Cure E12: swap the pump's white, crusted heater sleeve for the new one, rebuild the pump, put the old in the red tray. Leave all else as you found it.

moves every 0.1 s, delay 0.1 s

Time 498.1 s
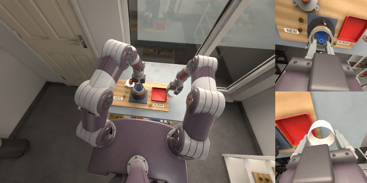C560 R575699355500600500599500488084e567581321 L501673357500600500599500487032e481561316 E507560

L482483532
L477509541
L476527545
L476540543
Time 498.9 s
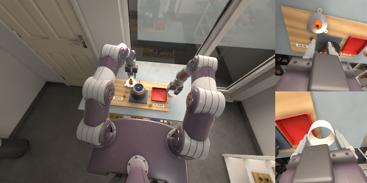C560 R575699355500600500599500488084e567581320 L487682385501600499599499488040e473580333 E507560

L492533512
L497518505
L499506501
hold
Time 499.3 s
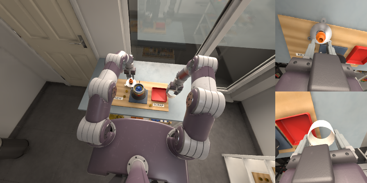C560 R576699355500600500599500488084e567581320 L483696391500600499599499488040e472595338 E507560

hold
L499510499
L499520500501500501500
L499524500
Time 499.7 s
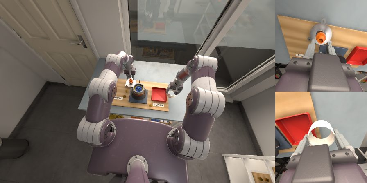C560 R575699355500600500599500488084e567581321 L483698392500600500599500488040e472596339 E507560

L499519500
L499512498
L499504498500500499460
L500500498
